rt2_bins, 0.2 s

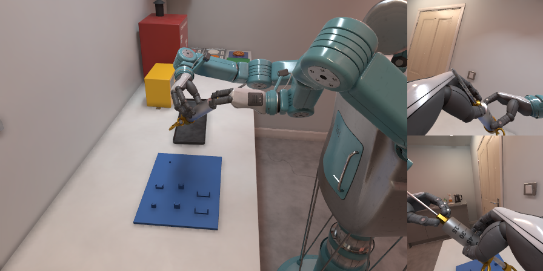R 564 -69 304, -54 58 -61, 59 78 21, 29, tips 16 22 124, 21 66 125, 4 66 125. L 499 -36 361, 72 -56 -40, -69 -62 -38, 12, tips 16 -31 124, 21 -57 125, 3 -59 126. Base. Camera 501 717 728, 4 -84 -54, -100 -5 1

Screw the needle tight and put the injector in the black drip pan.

0 128 129 128 130 131 126 217 128 128 128 128 128 128 128 128 128 128 128 128 116 135 136 215 128 131 128 128 126 128 128 126 128 128 128 128
